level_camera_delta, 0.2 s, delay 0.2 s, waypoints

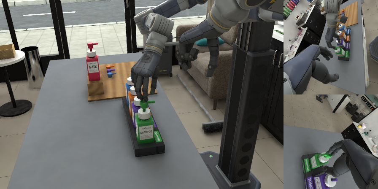R 8 427 816, -3 100 -6, -52 -7 -85, 41, tips 15 19 124, 24 75 126, 6 75 125, -10 40 66, -21 39 59. L 138 273 659, -1 100 -1, 70 0 -72, 54, tips 16 -12 125, 24 -82 126, 6 -81 125, -10 -40 66, -22 -39 60. Base. Camera 627, -2 46 89, 100 3 0

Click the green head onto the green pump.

R500501504507500496515t500496500i501510500m501512503l500500500 L498502497501500500501t500501500i500500500m499500500l500500500 B500501500
